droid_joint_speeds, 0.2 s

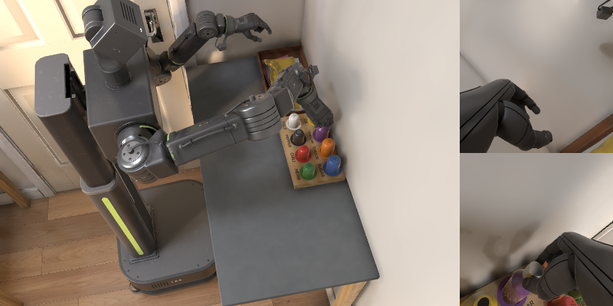R joints 106 3 -129 77 79 -76 142, 614 -61 111, 20 8 -98, 46 -89 2, 7, tips 14 26 104, 13 54 105, 5 37 52, -8 36 47, -18 35 42. L joints 5 23 8 137 19 -67 11, 506 268 197, 62 -2 -79, -79 3 -62, 17, tips 12 -19 105, 13 -61 106, 5 -36 62, -8 -34 55, -18 -33 50. Torso joints 685. Base. Camera 216 -834 1311, 6 52 -85, 97 -22 -6

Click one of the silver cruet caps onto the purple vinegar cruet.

[0.00, 0.00, 0.00, 0.00, 0.00, 0.00, 0.00, 1.00, 0.000, 0.000, 0.000, 0.000, 0.000, 0.000, 0.000, 0.000, 0.000, 0.000, 0.000, 0.000, 0.000, 0.000, 0.000, 0.00, 0.00, 0.00, 0.00, 0.00, 0.00, 0.00, 0.78, 0.000, 0.000, 0.000, 0.000, 0.000, 0.000, 0.000, 0.000, 0.000, 0.000, 0.000, 0.000, 0.000, 0.000, 0.000, 0.000, 0.000, 0.000, 0.00]
